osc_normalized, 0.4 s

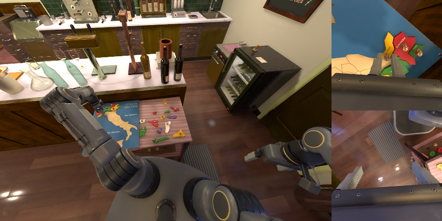R 236 -329 287, 0 0 -100, 0 100 0, 110. L 392 653 39, 0 0 -100, 58 82 0, 19. Base. Camera 42 22 766, 56 16 -81, 28 -96 0

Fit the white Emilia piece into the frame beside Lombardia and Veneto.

[0.000, 0.000, 0.000, 0.000, 0.000, 0.000, -1.00, 0.021, -0.158, 0.152, 0.001, -0.007, 0.131, 0.51, 0.000, 0.000, 0.000]
